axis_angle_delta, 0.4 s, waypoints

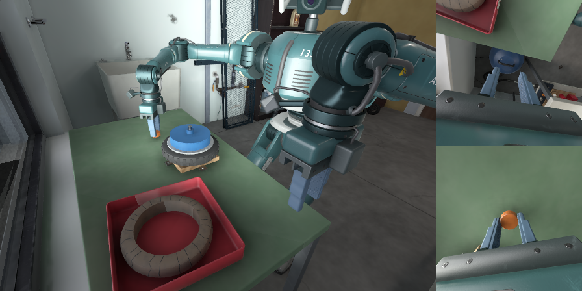R 484 -286 31, 0 0 -100, -73 -68 0, 32. L 508 319 173, -1 1 -100, -99 10 1, 36. Base. Camera 781 415 412, -57 -64 -52, -76 65 3

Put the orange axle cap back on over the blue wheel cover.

right position: -2.3 11.8 10.0; rotation: -0.76 0.62 0.18 0.1; gripper: 0.0
left position: 0.0 0.0 0.0
base: 0.0 0.0 0.0
